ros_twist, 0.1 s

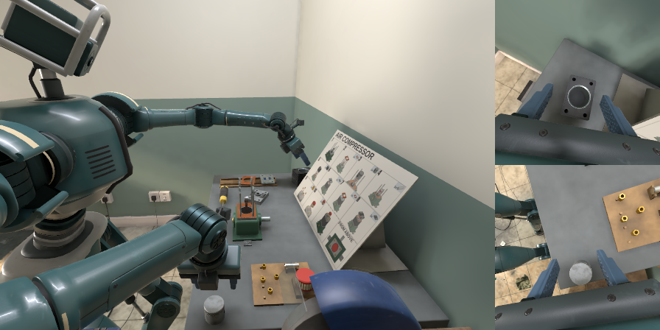R 382 -201 68, 2 36 -93, 100 -7 0, 63. L 713 387 113, 55 16 -82, 27 -96 -1, 78. Base. Camera 432 -598 497, 4 92 -38, 100 -5 -1

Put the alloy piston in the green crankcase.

right_twist: {linear: {x: -0.016, y: -0.084, z: -0.001}, angular: {x: 0.00, y: 0.00, z: 0.00}}
right_gripper: {position: 0.063}
left_twist: {linear: {x: 0.000, y: 0.000, z: 0.000}, angular: {x: 0.00, y: 0.00, z: 0.00}}
left_gripper: {position: 0.078}
cmd_vel: {linear: {x: 0.000, y: 0.000}, angular: {z: 0.00}}
